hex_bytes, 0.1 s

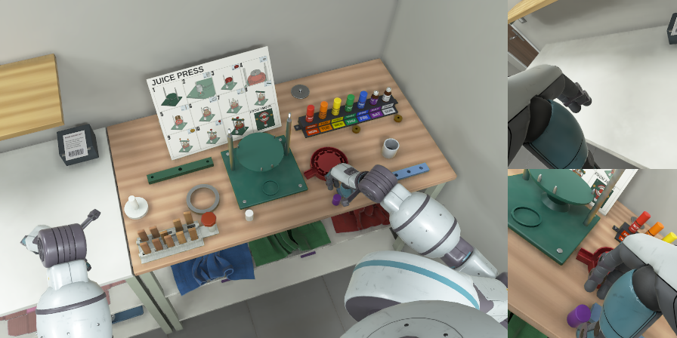R 262 1337 751, 0 100 0, -41 0 91, 45, tips 21 25 153, 34 91 154, 9 91 154. L -511 1115 448, 0 100 0, 91 0 -41, 119, tips 21 14 152, 30 -130 154, 6 -130 154. Base. Camera 1406, -1 84 54, 100 1 0

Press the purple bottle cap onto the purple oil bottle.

7FB8028078008008009EF800800800800800800800800800800800800800800800000800800800800800800800800800800800800
